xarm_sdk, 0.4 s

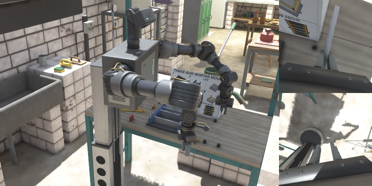R 401 -199 1072, 0 0 -100, 53 -85 0, 32. L 516 488 951, 3 27 -96, 100 -9 0, 12. Base. Camera 597 -1360 1933, -32 84 -43, 93 36 1
right.set_servo_cartesian([401.4, -198.8, 1072.4, 179.9, -0.2, 32.3])
right.set_gripper_position(246)
left.set_servo_cartesian([515.5, 487.5, 950.8, 179.8, -15.9, 85.1])
left.set_gripper_position(91)
base.move(0.0, 0.0, 0.0)

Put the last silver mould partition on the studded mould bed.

right.set_servo_cartesian([401.4, -200.1, 1071.9, 180.0, -0.2, 32.3])
left.set_servo_cartesian([523.2, 388.5, 964.6, 179.7, -16.6, 96.2])
left.set_gripper_position(0)
base.move(0.2, 0.0, 0.0)
